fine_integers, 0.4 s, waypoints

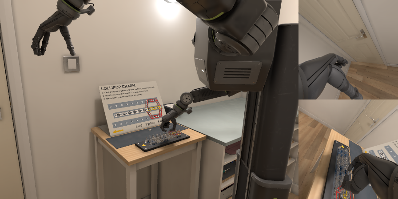R 214 -333 53, 0 -1 -100, 98 19 0, 5, tips 15 27 91, 15 53 92, 5 37 62, -8 34 56, -18 33 50. L 569 71 461, 0 0 -100, -100 0 0, 81, tips 13 10 103, 18 -89 104, 3 -89 105, -11 -90 102, -24 -88 86. Base. Camera 238 682 466, 7 -97 -23, -100 -8 1
21368,-33343,5331,19964,24253,-104,530,1463,2694,9063,1483,5304,9193,502,3664,6185,-826,3370,5570,-1766,3309,4967,56859,7094,46054,22213,-22209,-36,8060,1263,1031,10331,1774,-8900,10427,334,-8950,10525,-1055,-9011,10209,-2364,-8787,8574,0,0,0

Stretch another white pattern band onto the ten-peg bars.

21579,-33635,6792,18296,25530,-112,582,1429,2614,9151,1496,5285,9155,497,3676,6209,-830,3356,5570,-1743,3313,4974,56851,7060,46059,22216,-22213,-55,8060,1263,1031,10331,1774,-8900,10427,334,-8950,10525,-1054,-9011,10209,-2364,-8787,8574,-1,6,1
